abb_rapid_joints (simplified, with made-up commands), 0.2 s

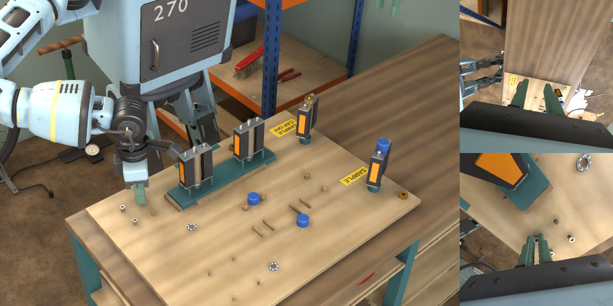R joints 67 67 -81 123 66 -78 -3, 332 -309 874, 0 1 -100, 87 -49 -1, 9. L joints 101 53 -64 104 96 -114 -37, 436 298 1176, 0 0 -100, 100 1 0, 32. Torso joints 500. Base. Camera 1187 -723 1762, -61 47 -64, 61 79 0
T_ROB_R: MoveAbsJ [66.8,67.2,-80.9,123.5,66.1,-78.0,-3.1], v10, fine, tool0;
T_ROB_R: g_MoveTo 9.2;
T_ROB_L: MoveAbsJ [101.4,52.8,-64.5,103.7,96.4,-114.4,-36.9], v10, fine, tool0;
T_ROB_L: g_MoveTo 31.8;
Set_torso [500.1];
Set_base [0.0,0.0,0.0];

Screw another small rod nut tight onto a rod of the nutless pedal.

T_ROB_R: MoveAbsJ [67.8,67.5,-80.3,124.6,67.2,-79.2,-4.3], v50, fine, tool0;
T_ROB_R: g_MoveTo 0.3;
T_ROB_L: MoveAbsJ [101.4,52.9,-64.4,103.8,96.4,-114.4,-36.9], v10, fine, tool0;
Set_base [0.0,-0.1,0.0];
